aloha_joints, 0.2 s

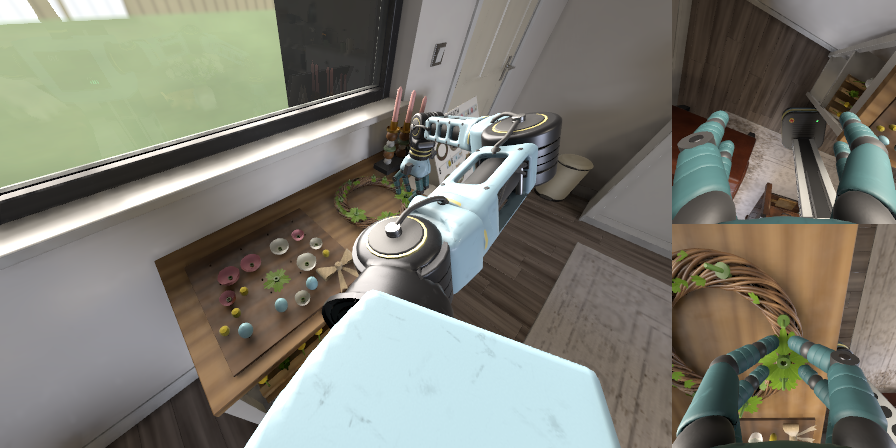R joints 69 123 -95 71 -71 73 -28, 100 -739 109, 0 0 -100, -89 45 0, 8, tips 19 -12 130, 19 12 130, -19 24 131, -19 -25 131. L joints 112 35 -99 75 -74 98 -50, 543 198 283, 0 0 -100, 0 -100 0, 112, tips 19 66 131, 19 -66 131, -19 -66 131, -19 66 131. Torso joints 700. Base. Head -67 45. Camera 84 -77 583, 27 -65 -71, -92 -39 0
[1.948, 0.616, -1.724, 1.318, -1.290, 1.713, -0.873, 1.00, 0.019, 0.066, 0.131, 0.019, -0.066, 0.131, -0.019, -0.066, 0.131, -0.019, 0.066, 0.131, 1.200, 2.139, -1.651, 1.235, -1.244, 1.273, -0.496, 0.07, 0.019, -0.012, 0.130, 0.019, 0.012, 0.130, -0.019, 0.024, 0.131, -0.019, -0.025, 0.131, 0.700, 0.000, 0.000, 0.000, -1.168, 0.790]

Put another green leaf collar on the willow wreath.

[1.948, 0.616, -1.724, 1.317, -1.290, 1.713, -0.873, 1.00, 0.019, 0.066, 0.131, 0.019, -0.066, 0.131, -0.019, -0.066, 0.131, -0.019, 0.066, 0.131, 1.210, 2.109, -1.666, 1.164, -1.232, 1.280, -0.533, 0.00, 0.018, -0.006, 0.128, 0.019, 0.002, 0.126, -0.019, 0.013, 0.128, -0.019, -0.015, 0.129, 0.700, 0.000, 0.000, 0.000, -1.168, 0.790]
